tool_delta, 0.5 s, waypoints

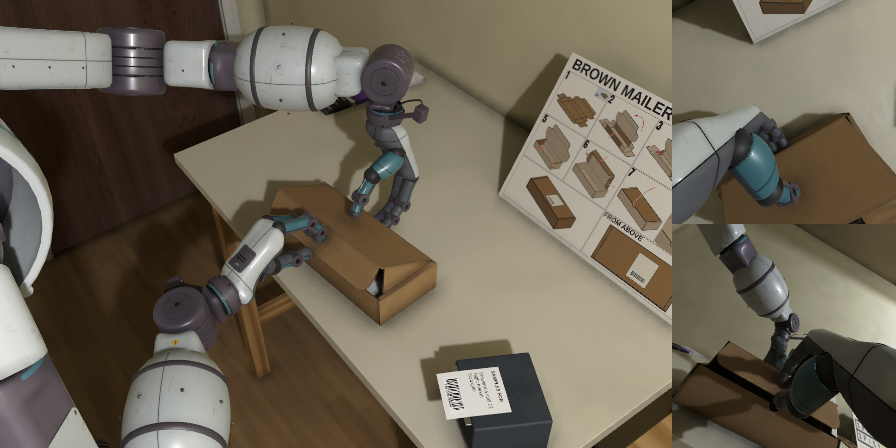R -108 864 899, 65 52 55, 40 -86 32, 16, tips 21 39 153, 30 75 155, 6 76 154. L 5 879 983, -52 67 -53, -53 -74 -42, 66, tips 22 -15 153, 30 -101 155, 6 -103 155. Base. Camera 1762, -5 67 74, 100 7 0

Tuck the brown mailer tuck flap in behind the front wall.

R500503511495500500503t500501500i499502500m500504502 L500501503499500500497t500500500i499500500m500506500 B500500500
